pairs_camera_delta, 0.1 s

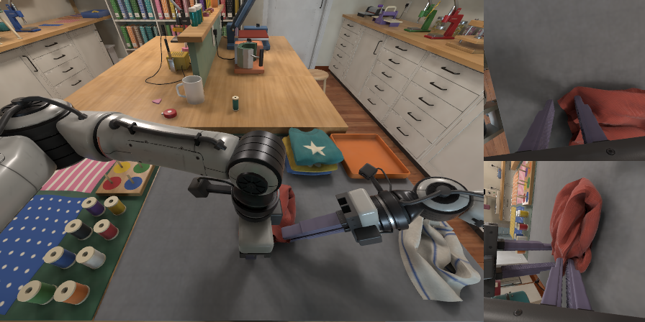R 104 161 394, -85 38 37, 53 59 61, 7. L 19 184 400, 0 70 71, -1 -71 70, 38. Base. Head 0 46. Camera 1257, 0 -70 -72

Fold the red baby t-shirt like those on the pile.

R: position x=+0 y=+0 z=+0 | L: position x=+0 y=+1 z=+1 | base forward=+0 left=+0 turn_left=+0.0 | head pan=+0.0 tilt=+0.1
